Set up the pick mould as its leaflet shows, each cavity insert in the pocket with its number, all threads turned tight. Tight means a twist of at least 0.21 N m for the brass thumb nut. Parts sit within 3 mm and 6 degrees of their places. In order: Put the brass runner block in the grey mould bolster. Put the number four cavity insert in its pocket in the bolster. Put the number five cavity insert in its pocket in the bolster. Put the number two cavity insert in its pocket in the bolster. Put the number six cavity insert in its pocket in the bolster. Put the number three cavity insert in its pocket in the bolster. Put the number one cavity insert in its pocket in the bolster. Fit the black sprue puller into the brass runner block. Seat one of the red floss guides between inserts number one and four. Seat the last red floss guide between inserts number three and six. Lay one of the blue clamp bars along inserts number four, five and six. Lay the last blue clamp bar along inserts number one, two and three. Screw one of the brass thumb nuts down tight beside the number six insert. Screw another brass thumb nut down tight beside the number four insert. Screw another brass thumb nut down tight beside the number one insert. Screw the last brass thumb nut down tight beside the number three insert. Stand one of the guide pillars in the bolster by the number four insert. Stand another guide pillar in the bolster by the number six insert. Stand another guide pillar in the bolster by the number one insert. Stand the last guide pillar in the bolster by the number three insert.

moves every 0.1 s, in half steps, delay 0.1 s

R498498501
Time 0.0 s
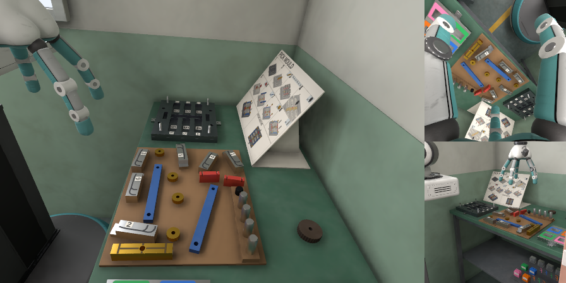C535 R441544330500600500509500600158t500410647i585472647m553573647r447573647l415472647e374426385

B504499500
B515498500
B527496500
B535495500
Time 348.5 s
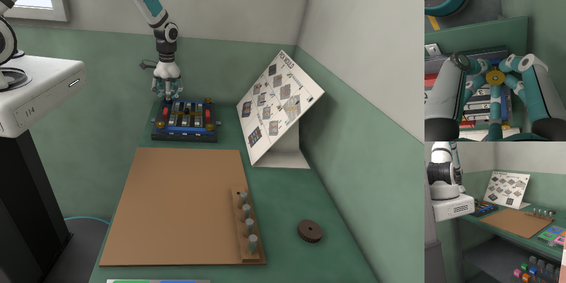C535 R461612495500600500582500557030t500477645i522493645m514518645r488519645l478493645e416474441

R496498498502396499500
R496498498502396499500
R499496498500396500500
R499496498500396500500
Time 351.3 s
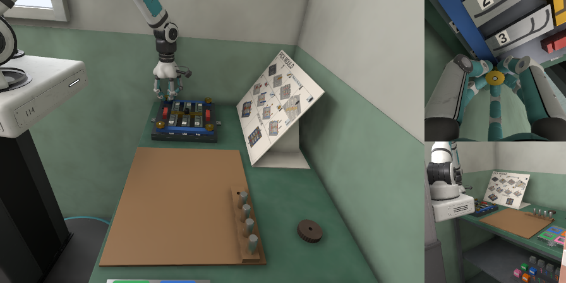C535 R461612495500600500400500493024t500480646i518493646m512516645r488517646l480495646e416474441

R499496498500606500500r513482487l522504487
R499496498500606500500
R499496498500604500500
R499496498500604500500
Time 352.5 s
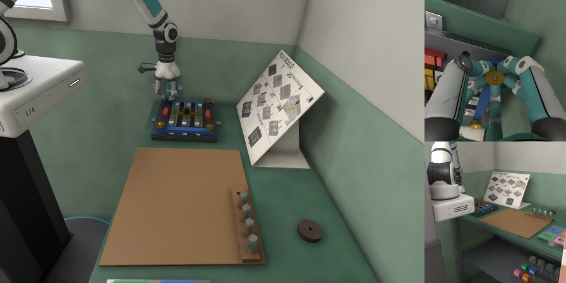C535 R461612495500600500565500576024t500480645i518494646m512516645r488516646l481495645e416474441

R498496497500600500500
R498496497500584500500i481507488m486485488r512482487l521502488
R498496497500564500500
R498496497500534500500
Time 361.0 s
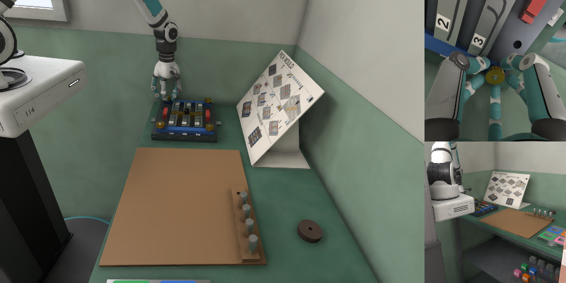C535 R461611495500600500405500533037t500473647i524492646m515521647r485521647l474492646e416474441

R498498497500396500500
R499498498500402500500
R499498498500418500500
R497498500500442500500
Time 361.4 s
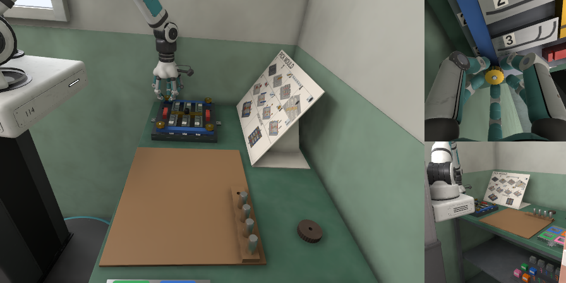C535 R461612495500600500409500458037t500473647i524492646m515521647r485521647l474492646e416474441

R497498500502472499500
hold
hold
R498498497500502500500t500502500i499500500m499499500r501499500l501501500
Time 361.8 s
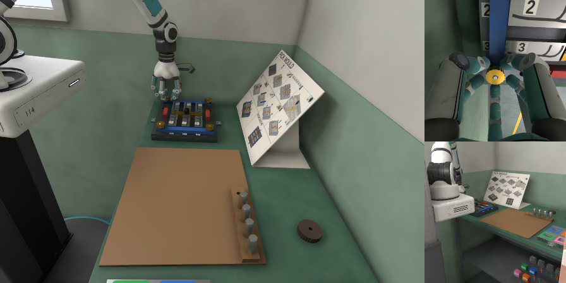C535 R461612495500600500424500435037t500473647i524492646m515521647r485521647l474492646e416474441

R499498496500504500500t500505500i496501500m497496500r503496500l504502500
R500498497500508500500t500506500m497496500
R499498498500516500500t500505500i496501500m497495500r503496500l505501500
R497498500500534500500t500501499i499500500m499498499r501499499l501500499
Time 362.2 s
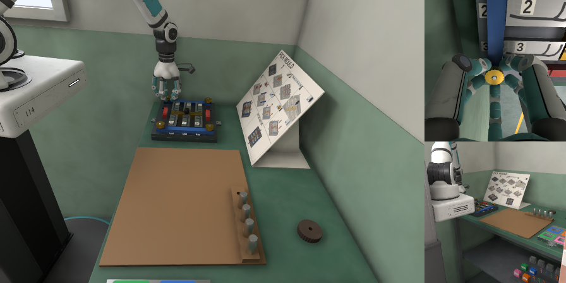C535 R461612495500600500422500438030t500477647i522493646m513519647r487518647l477493647e416474441

R496498498500556500500t500505497i494502497m495494496r505493496l507502497
R498498497500578500500t500510495i489504494m492490493r507488493l512504494
R499496498500592500500t500510495i488504493m491490493r507488493l513504493
R499496498500598500500t500511494i487505492m490489492r508487492l515504492
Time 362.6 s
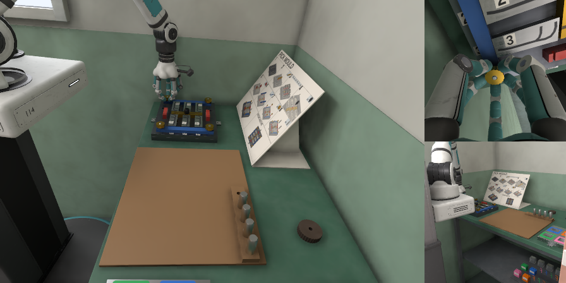C535 R461612495500600500404500473025t500479646i519493645m512516646r488517646l479494646e416474441

R499496498500600500500t500512493i485505491m489487490r510486490l517504490
R499496498500600500500t500514492i483506490m488485489r511484488l519504489
R499496498500600500500t500515492i482506489m488483488r512482487l521504488
R499494498500600500500t500516491i480507487m487482486r512481486l522504487
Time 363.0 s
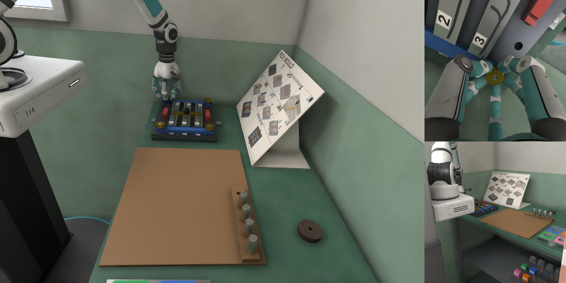C535 R461612495500600500411500545024t500480646i518494645m511516645r489516645l480495645e416474441

R499494496500600500500
R499494496500598500500
R499494496500598500500r512480486
R499494496500600500500
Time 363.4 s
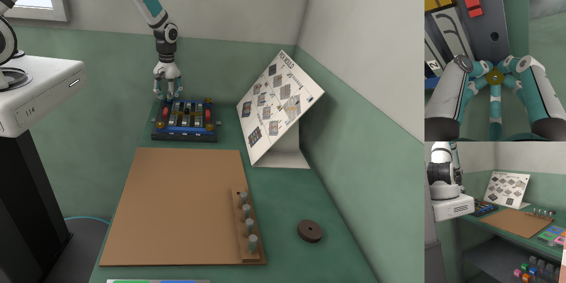C535 R461612495500600500465500594023t500480646i518494645m511516645r489516645l480495645e416474441

R498494497500600500500
R498494497498600501500
R499494496498600501500
R499494496500600500500
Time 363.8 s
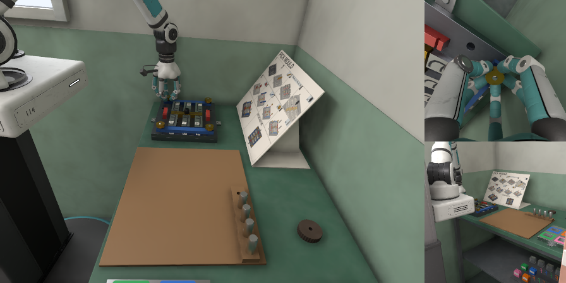C535 R461612495500600500539500592023t500480646i518494645m511516645r489516645l480495645e416474441

R498494497500596500500
R498494497500584500500
R498494497500568500500
R497494495500540500500
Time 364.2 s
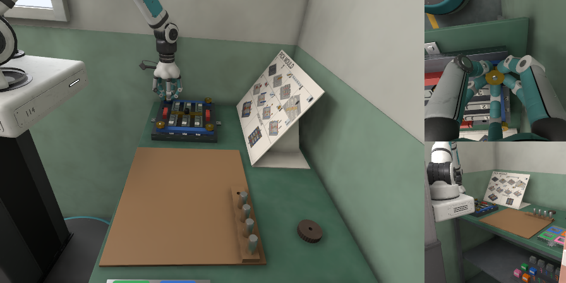C535 R461612495500600500589500546023t500480646i518493645m511516645r489516645l480495645e416474441

hold
Ri480508488m487482487l522503488
hold
R498498497500500500500
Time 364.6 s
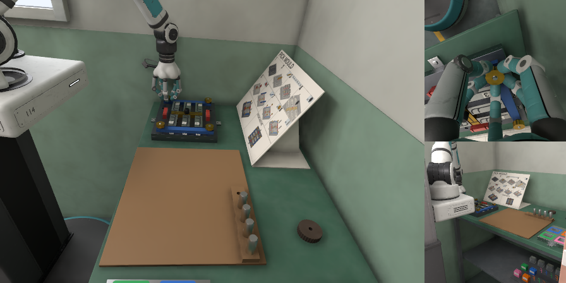C535 R461612495500600500596500529023t500480646i519494645m511516645r489516645l481495645e416474441

hold
hold
hold
R499498498500500500500
hold
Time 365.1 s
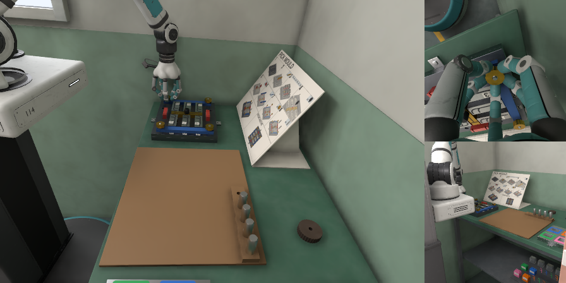C535 R461612495500600500596500528023t500480646i519494645m511516645r489516645l481494645e416474441

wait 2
Ri481508488m488483488r511482488l521503488
R498496497500498500500t500508496i490504495m494491495r505491495l511501495
R497494495500496500500t500499500i499500500m500499500r501500500l501500500
R497494495499492498500i501500500m500501500r500501500l499500500
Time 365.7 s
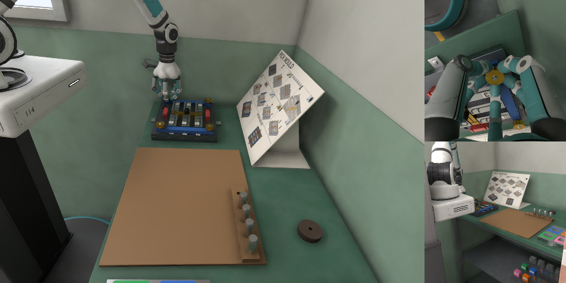C535 R461612495499600500596500529024t500480646i519494645m512516646r489516646l480494646e416475442

R498496497499484498500
R496496498500464500500t500500499i500500499m500500499r499500499l499500499
R498496497500444500500t500499500i500499499m500500499r499500499l499500500
R498496497500426500500t500497500i502498499m501500499r499501499l498499500
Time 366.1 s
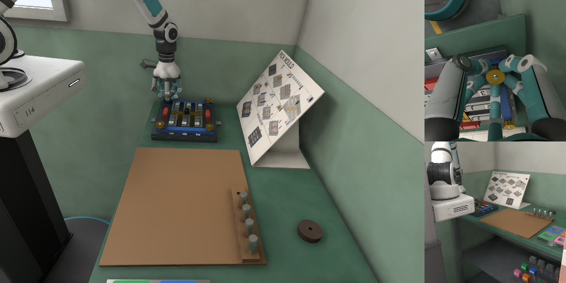C535 R461612495500600500588500548028t500478646i521494646m513519646r487518646l479494645e416474441

R497498500500416500500t500498500m501500499r499502499
R497498500500410500500r500501500
R499498498500410500500i499500500m501500499
R499498498500410500500i499500501m501501500
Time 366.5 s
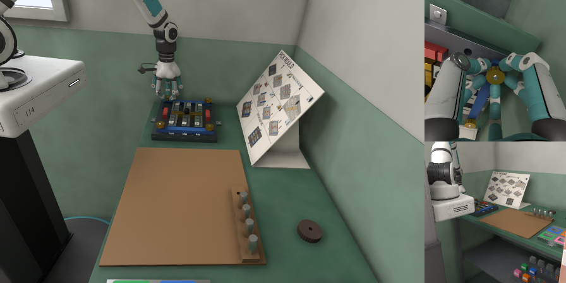C535 R461612495500600500542500591031t500476646i523492645m514519645r486519645l477493646e416474441

R499498498500412500500
R499498498500420500500r500501500
R499498498500434500500t500499501i501500501m500501501r499501501l499500501
R497498500500462500500i501500500l499500500
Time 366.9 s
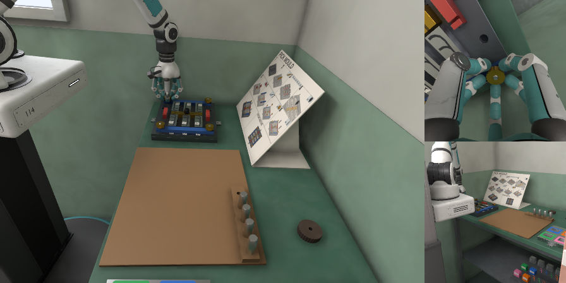C535 R461612495500600500481500598032t500476646i522492646m514520645r487519645l477493646e416474441

R497498500500486500500t500498501i502500501m501501501r499501501l498499501
Rr499501500
Ri502500500r499501500
Rt500502500i499501500m500499500r500499500l501500500
Rt500505500i496502500m498497500r502497500l505501500
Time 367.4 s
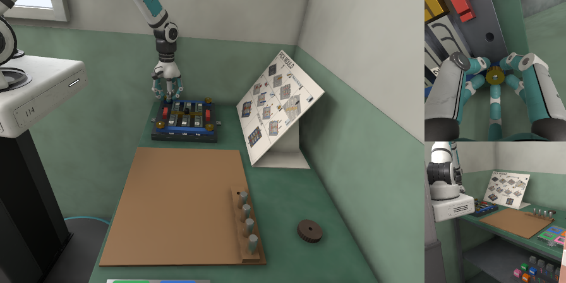C535 R461612495500600499470500595035t500474647i524492646m515521646r485521646l475492647e416474442

Rt500505500i496501500
Rt500505500i495501500m497497500r503496500l505502500
R498498497502504499500m497497500r502497500
R498498497502518499500t500504498i494502498m497496498r503496498l506502497
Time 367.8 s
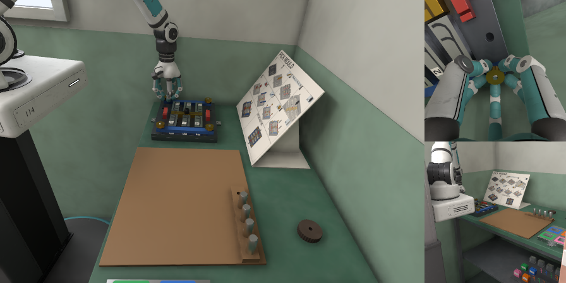C535 R461612495500600500471500596028t500479647i520493647m513518647r487518647l479493647e416474442

R499498498500530500500t500511494i485505492m491488492r509488492l516505491
R499498498500536500500t500513493i483506490m490486490r510485490l519505489
R499496498500536500500t500508495i489504493m493490493r506489493l513503493
R499496498500536500500m493491494r505490494
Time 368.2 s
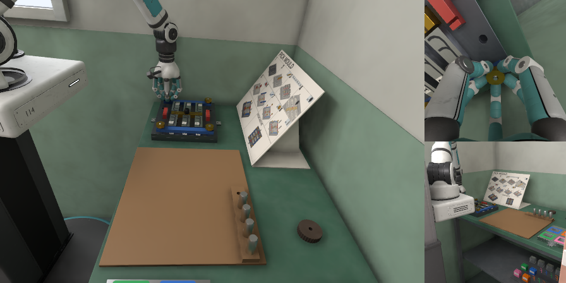C535 R461612495500600500492500600024t500481646i518493646m512517646r489517646l481494646e416474441

R499496498500538500500t500507496i490505494
R498496497500538500500t500509495i487506492m492489493r506488493l514504492
R498496497500536500500t500511495i485507491m490488492r507486492l516505491
R499496498500536500500t500511494m490487491r508486491
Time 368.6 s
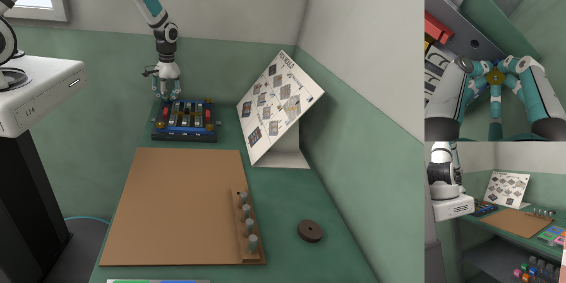C535 R461612495500600500520500598025t500481646i519493646m513517646r489517646l481494646e416474442

R499496498500536500500l517505491
R499496498500536500500l516504491
R499496498500536500500r507486492
R499494498502538499500i485507491
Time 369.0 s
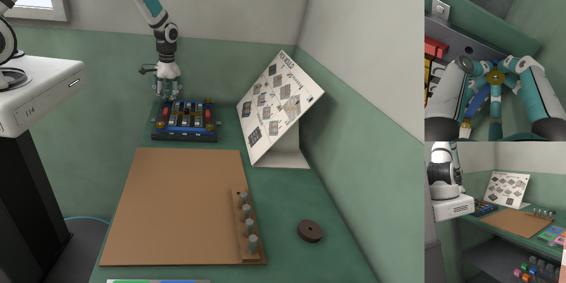C535 R461612495500600500546501589024t500481646i519493646m513516646r489517645l481494646e416474442

R499494498502538499500t500511494i484508490m489486490r507484491l517505490
R499496498500536500500t500513493i482509488m487485489r509482489l519505488
R499496498500536500500t500515492i479510487m486483487r510480488l522506487
R499494498500536500500t500516491i478511485m485482486r510480486l523506486
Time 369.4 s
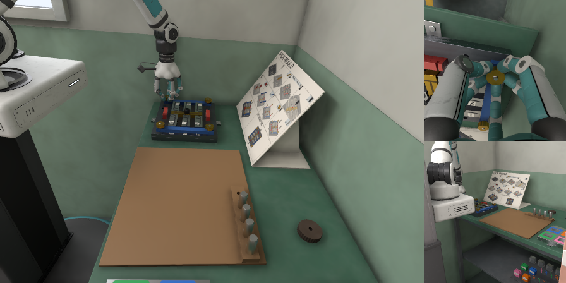C535 R461612495500600500569500573024t500481646i519493646m513516645r489517645l481494646e416474441

R499494498500534500500
R499494498500522500500t500515491m484483486l522505486
Ri479512485r508479487
Rl522503486
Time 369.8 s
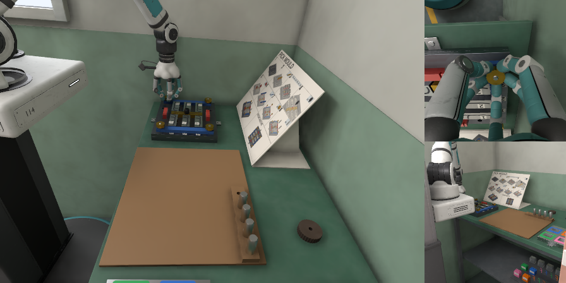C535 R461612495499600500581501558024t500481646i518492646m514515645r490517645l482495645e416474441

hold
Ri479513485r508478487
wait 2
R499492498i479514485m483484486r507478486l523503486
hold
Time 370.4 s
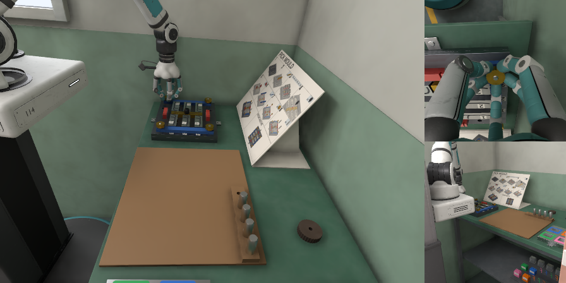C535 R461612495499600500581501558024t500481646i518492646m513516645r490517645l482494645e416474441

hold
R499490498500512500500
R499492498500522500500
R499492498502526499500i479515485
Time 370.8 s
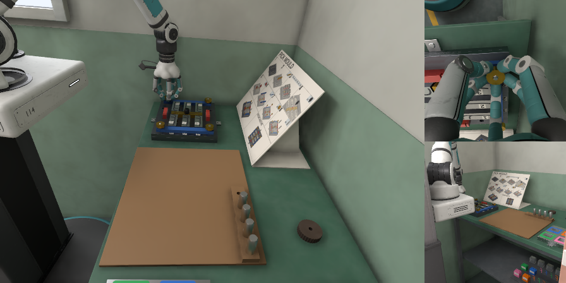C535 R461612495499600500584501554024t500481646i519493646m513516645r489517645l482494645e416474441

R499492498502524499500
R499492498500514500500
hold
Rm483484486r507477487l522503487
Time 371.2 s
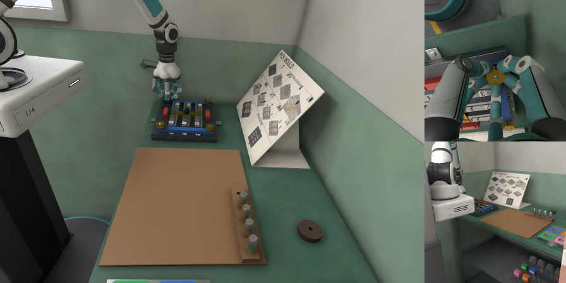C535 R461612495499600500590501544024t500481646i519493646m513516645r489517645l482494645e416474441

hold
Rt501512494i483509489m487487490r505482490l517502491
Rt500504498i494504497m495496497r502494497l506501497
Rt500499500i501500500m500501500r500500499l500500499
Rm500501500r500501500l500500499
Rm500501500r499500500l500500499
Rt500500499i500501499r499500499l500500499
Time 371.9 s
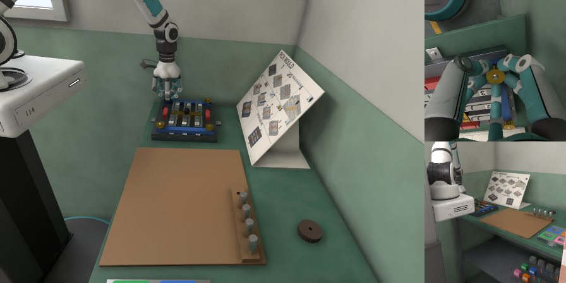C535 R461611495499600500590501543027t500479646i520491646m514517646r489519646l480493646e416474441

Rt500498499i502500499m502502499r498502499l498499500
Rt500497499i503500499m502503499r497503499l497499500
Rr498502500
Rt500498501m500501501r499501501l497499501
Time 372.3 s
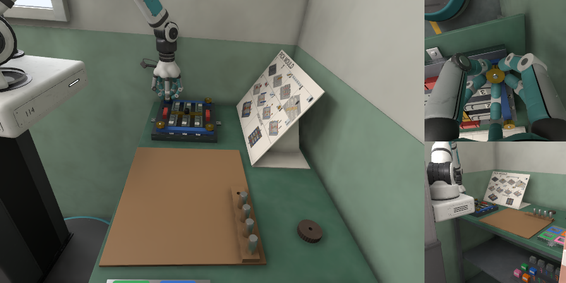C535 R461611495499600500590500543031t500477645i522492646m515519645r487520645l478493646e416474441

Rt500498501i502500501m500501501r499500501
Rt500498501m500501501r499500501l498499501
Rr498501501
Rm500501501
Rt500499500i501500500l499500500
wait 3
R499500498
hold
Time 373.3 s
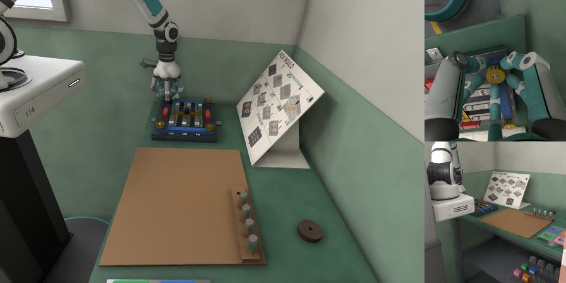C535 R461611495499600500590501543038t500473646i526492646m516521647r484522646l475492646e416474441

hold
hold
R498492497
R498484497
R500472493
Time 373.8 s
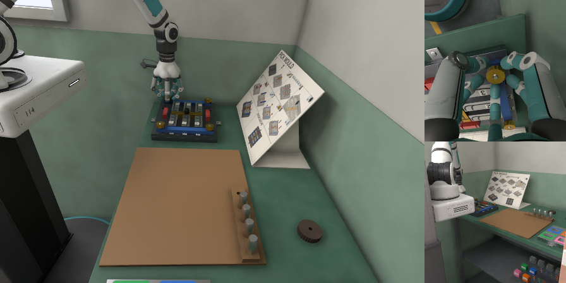C535 R461611495499600500590501543038t500473646i526491646m516521647r484522646l475492646e416474441

R504464485499500498500
R513466466499496498500
R524472444500492500500
R534482420500492500500
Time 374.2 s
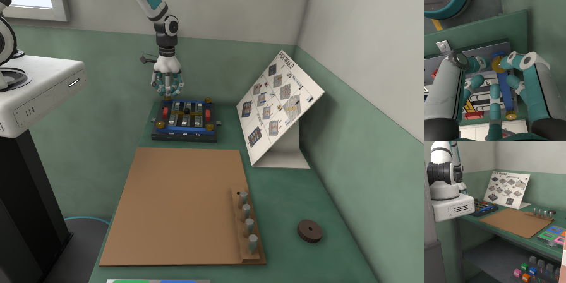C535 R463605491500600500590500544038t500473646i526492646m516521647r484522646l475492646e414470437

R541492402500490500500
R546498394500488500500
R549498392499488498500
R549496392499490498500
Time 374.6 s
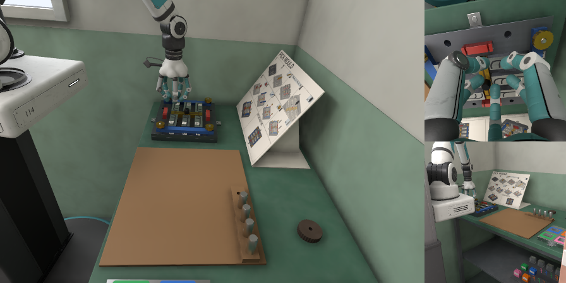C535 R472603472500600500586500551038t500473646i526492646m516521647r484522646l475492646e417466427

R548498391500490500500
R549498389500488500500
R548498388499488498500
R547498389499490498500
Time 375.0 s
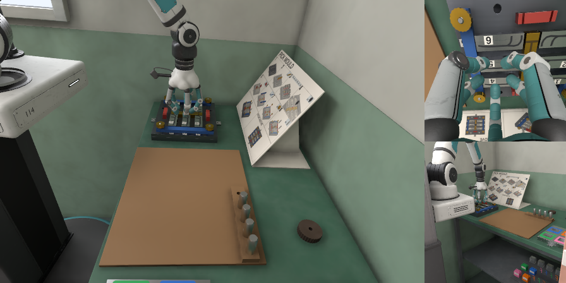C535 R483603448500600501582500558038t500473646i526492646m516521647r484522646l475492646e422465417

R548498391499490498500
R549498392497488500500
R548498391497488500500
R549498389499490498500
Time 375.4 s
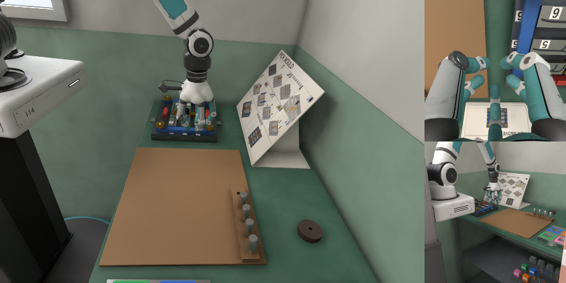C535 R494603425500600501576500565038t500473646i526492646m516521647r484522646l475492646e426466407

R549498389499490498500
R548496391499488498500
R548498391500488500500
R548498391499490498500
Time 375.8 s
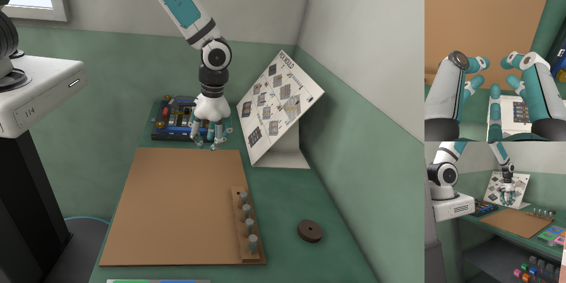C535 R505603401500600500570500571038t500473646i526492646m516521647r484522646l475492646e432469397

R548498391497490500500
R547498393497488500500
R546498394500488500500
R539498406500490500500
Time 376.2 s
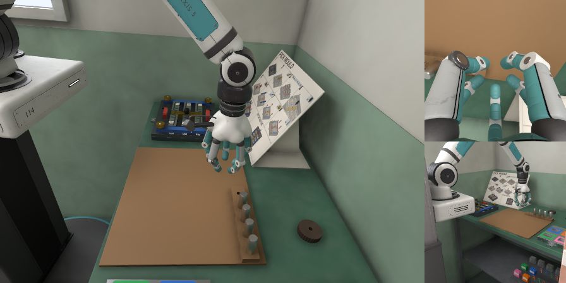C535 R517603377500600500564500577038t500473646i526492646m516521647r484522646l475492646e438475386

R534498423499492498500
R522498448499494498500
R513498469
R505498487
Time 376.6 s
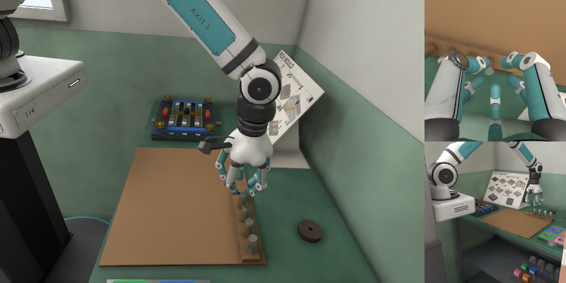C535 R524603360500600500559500581038t500473646i526492646m516521647r484522646l475492646e443481379

hold
hold
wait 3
R498498501
hold
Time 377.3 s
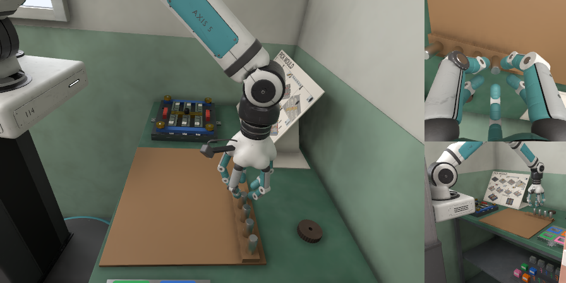C535 R525603359500600500559500581038t500473646i526492646m516521647r484522646l475492646e443482378

hold
R497498500
hold
Rt500501500i499500500m498498500r501499500l501501500
R500502500500498500500t500501500i500501500m499499500r500499500l501500500
R503506500t500505498i493503497m495493496r504493497l508503497
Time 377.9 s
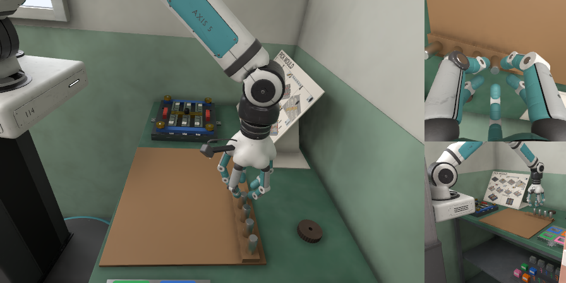C535 R525603359500600500559500581037t500474646i525492646m515521647r485522646l475492646e443482378

R503516500t500501500i499500500m499499500r500499500l501500500
R502524499m499499500r501500500l501500500
R500528500t500506497i492502496m494493496r505493496l508503496
R500524500t500500501i501500501m500501501r500501501l500500501
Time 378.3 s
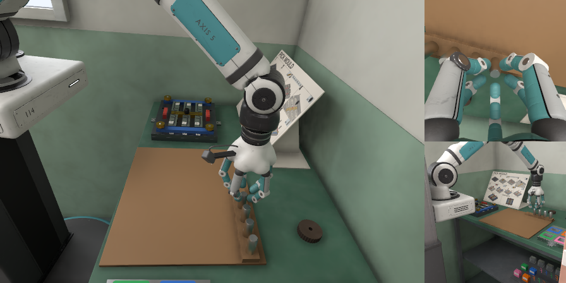C535 R526607359500600500558500581031t500475646i523492646m513518646r486519646l478493646e445484378

R497518500t500501500i499501500m499498500r501499500l501501500
R497512500t500505498i493502497m496494497r504494497l507502497
Rt500499501i502499501m502502501r499502501l498499501
Ri503499502m503504502r498503502l496499502
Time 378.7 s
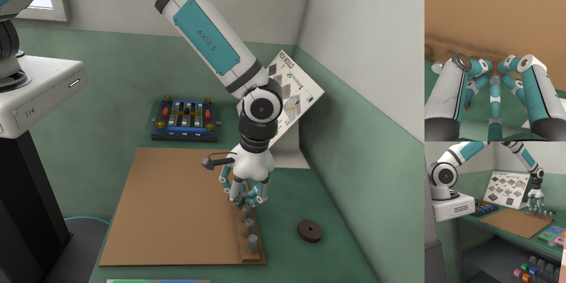C535 R526611359500600500558500581020t500480644i518494644m510513644r489515644l483495644e447486377

Rm505507503l493498503
Rm502503501l497499501
Rt500502500i500500501m499499500r500500501l501500500
Rt500505500i496501500m496495500r502496500l505502500
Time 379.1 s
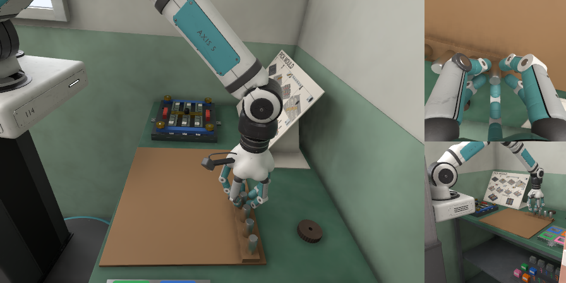C535 R526611359500600500558500581031t500476647i522493646m514519647r487519646l478493647e447486377

Rt500509500i492503500m494492500r505493500l508503500
Rt500505500i495502500m497496500r503496500l505501500
Rt500505500i495502500m497495500r503496500l505502500
Rt500504498i495502497m496495497r503496497l505502497
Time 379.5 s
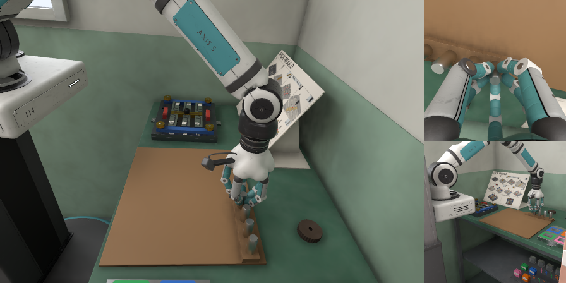C535 R526611359500600500558500581018t500483647i517495647m510514647r490514647l483495647e447486377

Rt500512493i484505490m489485489r510486490l516505490
Rt500519488i476508483m484478481r515479482l525508482
Rr515480484
Rt500518488m484478481r515480483l524508483
Rt500519488i477507484r516479483l525508483
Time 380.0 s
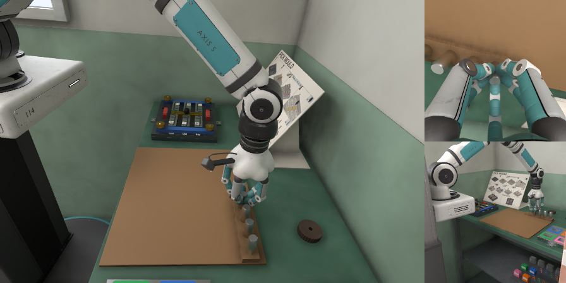C535 R526611359500600500558500581014t500485646i514496645m509512646r491512645l485495646e447487377

Ri477507483m483478480r516479482l525508482
Rt500519488i476508483m483477480
hold
R499490498
R497480500
R497462500500498500500
R497446502
